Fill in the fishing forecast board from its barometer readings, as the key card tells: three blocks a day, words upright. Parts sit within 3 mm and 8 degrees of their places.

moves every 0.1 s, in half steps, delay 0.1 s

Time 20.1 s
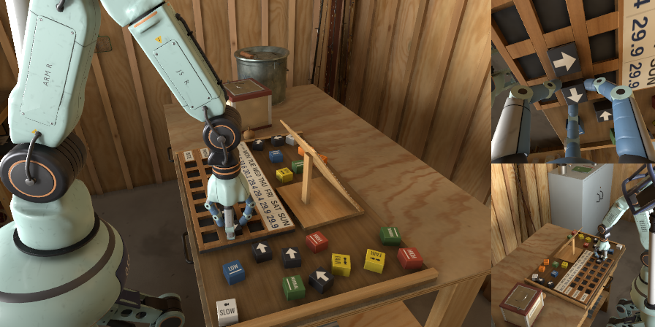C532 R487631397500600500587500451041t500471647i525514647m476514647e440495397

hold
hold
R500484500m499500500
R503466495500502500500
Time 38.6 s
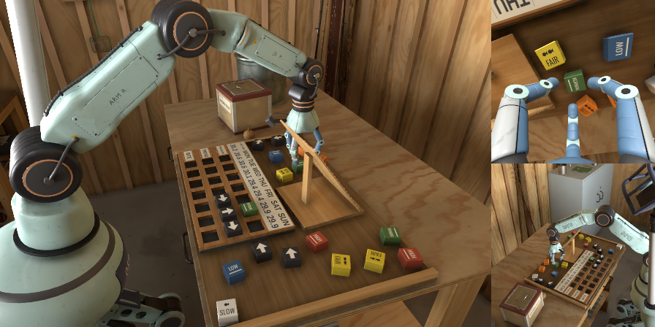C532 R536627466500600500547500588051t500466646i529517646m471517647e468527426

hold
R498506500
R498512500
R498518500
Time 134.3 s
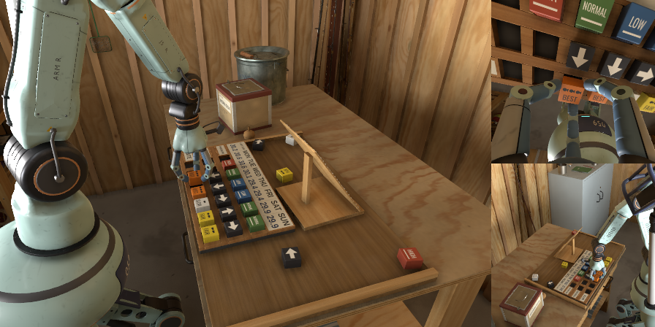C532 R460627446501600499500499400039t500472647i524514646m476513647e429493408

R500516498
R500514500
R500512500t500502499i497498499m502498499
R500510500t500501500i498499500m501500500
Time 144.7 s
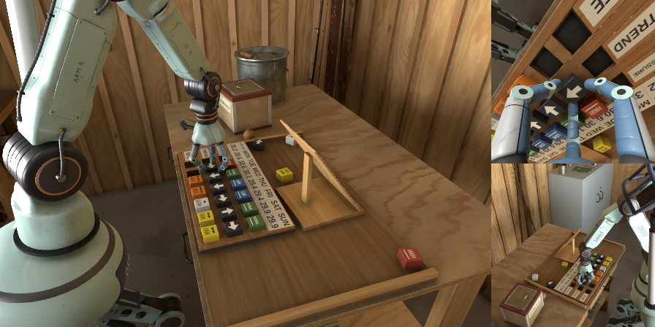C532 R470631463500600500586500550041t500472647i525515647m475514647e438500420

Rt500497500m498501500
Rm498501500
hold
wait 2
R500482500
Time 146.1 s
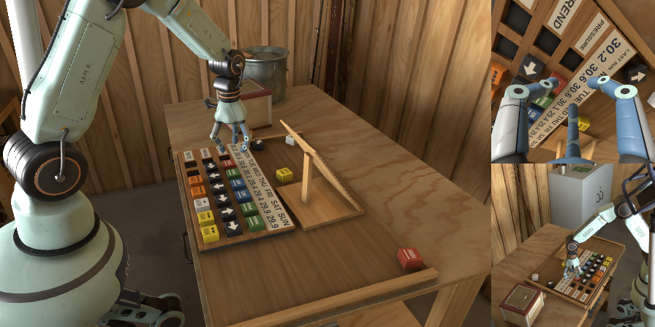C532 R489621476501600501593499538051t500466647i530517647m471517647e443504425

R584502561503522497500
R582502562505520497500
R582500562505520495500
R581500560503522497500
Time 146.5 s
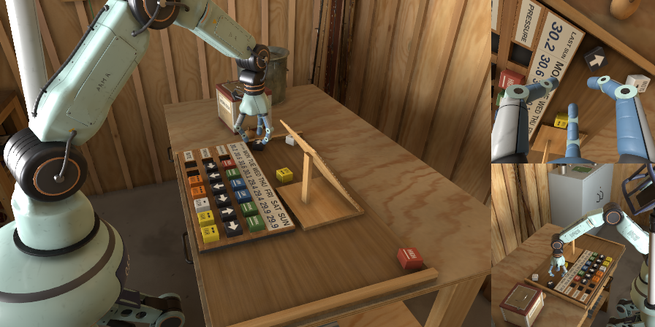C532 R507621490503600503598497522051t500466647i530517647m471517647e453516433

R581502560503522497500
R579504558505520497500
R572508554505516497500
R559512545503512497500
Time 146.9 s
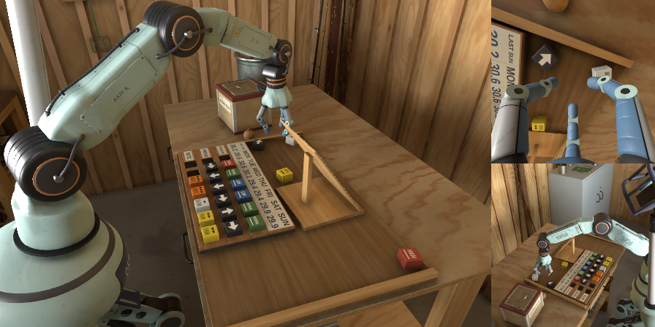C532 R525621503505600504600495506051t500466647i530517647m471517647e462533443

R546518534
R528522522501502498500
R515522511
R507514504
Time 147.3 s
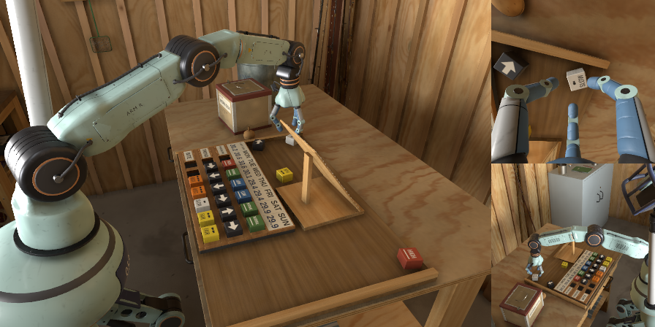C532 R534625510506600505600494500051t500466647i530517647m471517647e467550449

R502508501
hold
hold
hold
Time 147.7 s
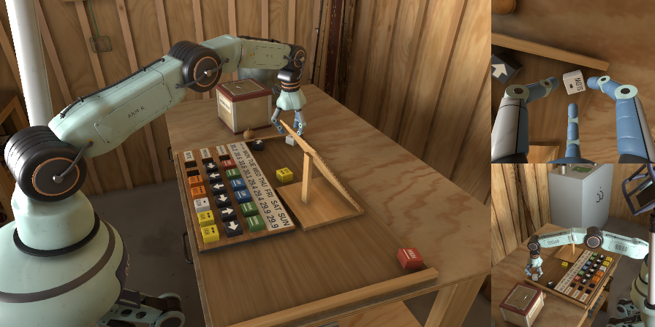C532 R535627511506600506600494500051t500466647i530517647m471517647e468553449

R499504502
R499512502500502500500
R499518502
R499522502
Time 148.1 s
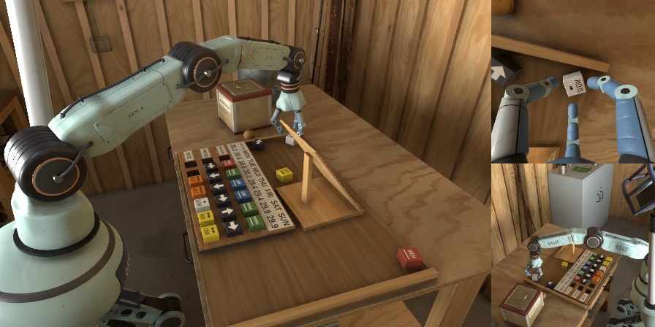C532 R535629511507600506600493499051t500466647i530517647m471517647e468553449

R500524502
R500524502t500505500i495498500m505497500
R502516501
Rt500505500i495498500m505497500
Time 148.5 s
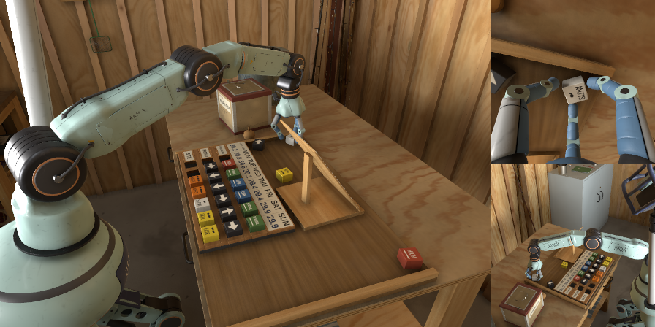C532 R535634511506600505600494499047t500468647i528516647m473516647e468556450

R500502500t500505500i495497500m505497500
Rt500505500i495497500m505497500
Rt500502499i497498498m504498498
Rt500503498i495497497m506496497
hold
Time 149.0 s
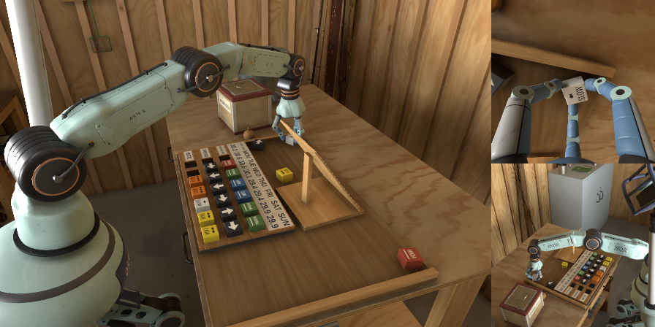C532 R535634511507600506600493499040t500472647i525514647m476514648e468556450

Rm505497498
R500490500t500504499
R498472499
R490450492500496500500
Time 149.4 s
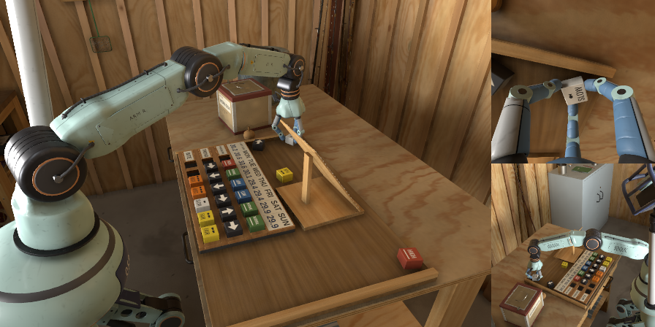C532 R535634511506600505600494499039t500472646i524514646m477513647e468556450

R475432482500490500500
R457434470498474500500
R440456460496450501500
R432478453494434500500
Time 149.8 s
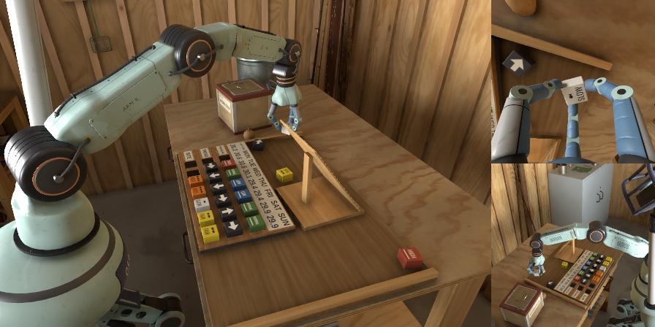C532 R530621508506600506599493509039t500472646i524514646m477513647e464540446

R432492453494428501500
R432498453494426501500
R432502453494426501500
R430500454495426503500
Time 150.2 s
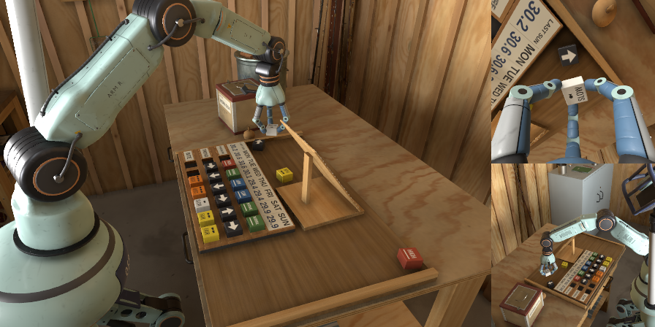C532 R515619498504600505581494558039t500472646i524514646m477513647e456522438

R431500456495426503500
R433500455497426503500
R435500455497426503500
R432500453497426505500
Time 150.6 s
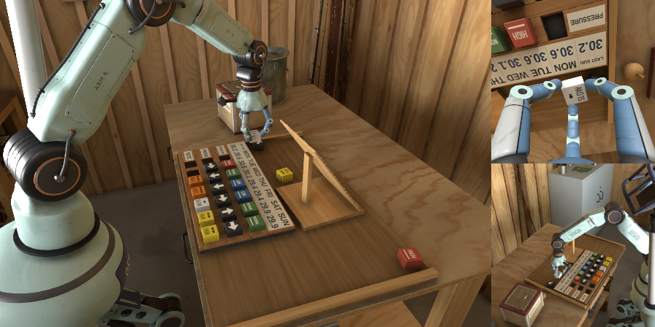C532 R500619488500600503538497593039t500472646i524514646m477513647e449511431

R432500453499426504500
R433500455499426504500
R433498455499426504500
R432500453501424504500
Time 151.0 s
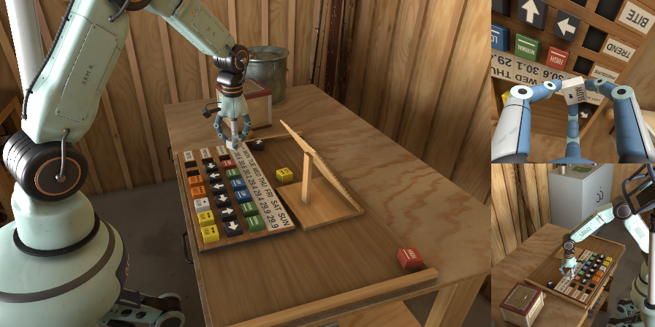C532 R487619479497600501490498599039t500472646i524514646m477513647e442504424

R432500453501424506500
R433502455501428506500
R433504455501430506500i496497499m505497498
R438508460501444504500
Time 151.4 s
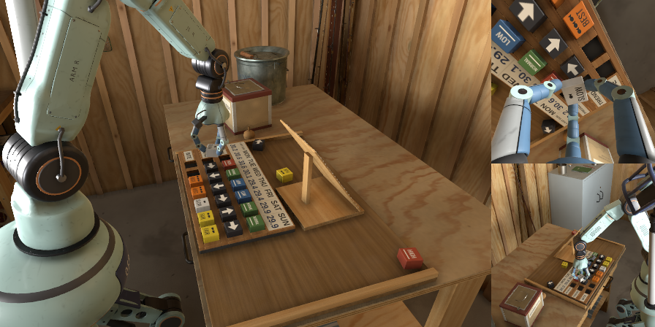C532 R470619468494600499433496574039t500472646i524514646m477513647e435497417

R448512466501464504500
R463516474500480502500
R476522486
R488522493
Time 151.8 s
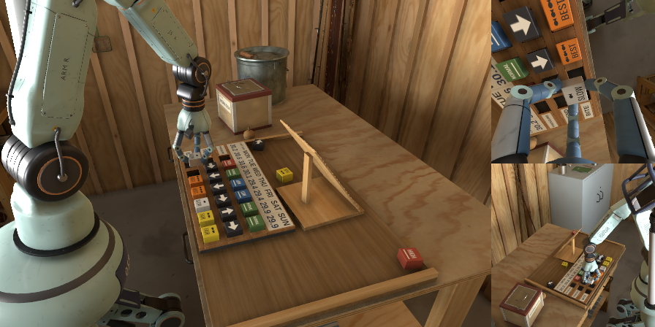C532 R459621460492600498414494551039t500472646i525514646m477513647e430494413

R495516497
R500510498
R500506500
hold
